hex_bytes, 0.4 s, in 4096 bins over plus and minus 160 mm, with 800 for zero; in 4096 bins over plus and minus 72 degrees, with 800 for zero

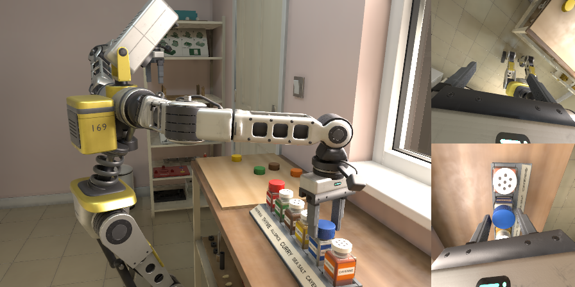R 228 346 624, 0 100 0, -89 0 -45, 54. L -266 92 1455, 0 100 0, 58 0 -82, 110. Base. Camera 452, 0 25 97, 100 0 0

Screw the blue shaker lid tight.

7FF8048007FE8027EFDFC800800800800800800000800800800
